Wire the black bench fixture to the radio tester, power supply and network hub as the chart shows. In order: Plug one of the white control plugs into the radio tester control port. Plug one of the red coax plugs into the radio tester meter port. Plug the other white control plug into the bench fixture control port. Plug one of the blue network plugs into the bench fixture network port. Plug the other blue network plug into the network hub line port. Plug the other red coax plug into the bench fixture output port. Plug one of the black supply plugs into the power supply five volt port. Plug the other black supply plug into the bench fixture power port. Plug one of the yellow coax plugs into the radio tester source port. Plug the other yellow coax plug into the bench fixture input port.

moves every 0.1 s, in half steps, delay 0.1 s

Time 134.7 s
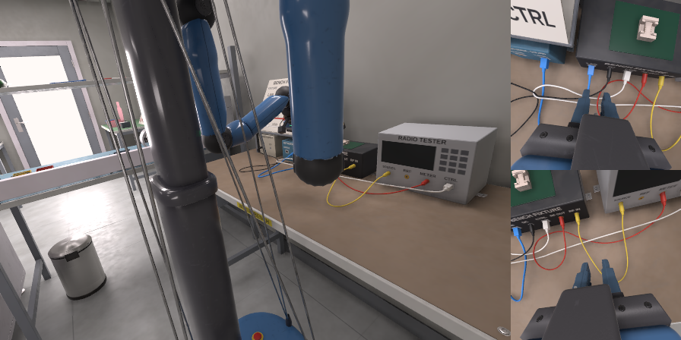C519 R559565452534591523557500418024e524543367 L544573509533591523556500417024e463543452

hold
hold
hold
hold
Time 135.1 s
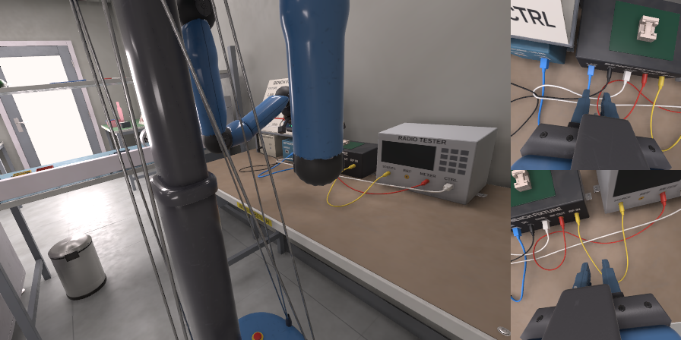C519 R559565452534591523556500417024e524543367 L544573509533591523556500417024e463543452

hold
hold
hold
hold
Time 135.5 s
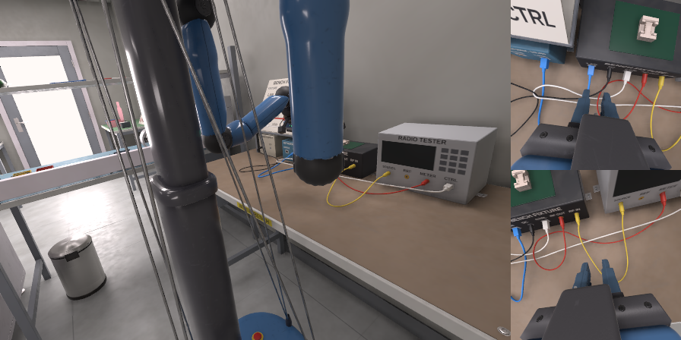C519 R559565452534591523556500417024e524543367 L544573509533591523556500417024e463543452

done
